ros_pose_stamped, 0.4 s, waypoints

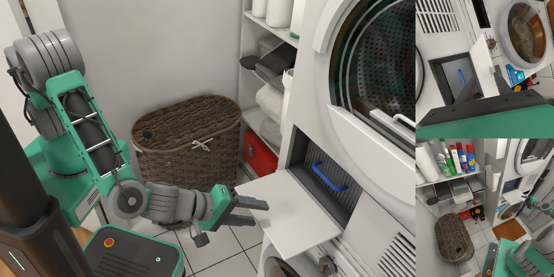R 43 -556 949, 50 -72 -49, -28 40 -87, 50. Camera -444 -620 1618, 70 27 -66, 34 -94 -2
pose: {position: {x: 0.0435, y: -0.5565, z: 0.9490}, orientation: {x: -0.259, y: 0.824, z: -0.481, w: 0.150}}
gripper: {position: 0.0500}

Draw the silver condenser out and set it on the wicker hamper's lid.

pose: {position: {x: 0.1031, y: -0.6135, z: 0.9738}, orientation: {x: -0.287, y: 0.798, z: -0.498, w: 0.180}}
gripper: {position: 0.0446}
